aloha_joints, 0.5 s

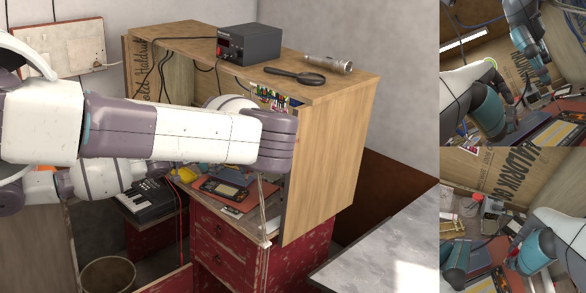R joints 92 21 -101 86 35 -78 107, 799 2 862, 8 2 -100, 89 -44 6, 0, tips 21 44 153, 25 70 155, 9 56 79. L joints 25 15 -20 92 -18 -12 43, 793 100 830, 72 -25 -65, -66 5 -75, 0, tips 24 -45 133, 27 -72 135, 9 -54 93. Torso joints 524. Base. Camera -74 -853 1592, 58 66 -47, 76 -65 3
[0.439, 0.258, -0.347, 1.608, -0.319, -0.202, 0.742, 0.00, 0.024, -0.045, 0.133, 0.027, -0.072, 0.135, 0.009, -0.054, 0.093, 1.597, 0.364, -1.758, 1.500, 0.608, -1.361, 1.860, 0.00, 0.021, 0.044, 0.153, 0.025, 0.070, 0.155, 0.009, 0.056, 0.079, 0.524, 0.000, 0.000, 0.000]

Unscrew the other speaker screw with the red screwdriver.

[0.438, 0.258, -0.347, 1.607, -0.319, -0.201, 0.742, 0.00, 0.024, -0.045, 0.133, 0.027, -0.072, 0.136, 0.008, -0.054, 0.092, 1.553, 0.234, -1.692, 1.346, 0.671, -1.668, 2.133, 0.00, 0.023, 0.057, 0.149, 0.026, 0.056, 0.150, 0.009, 0.056, 0.079, 0.524, 0.000, 0.000, 0.000]
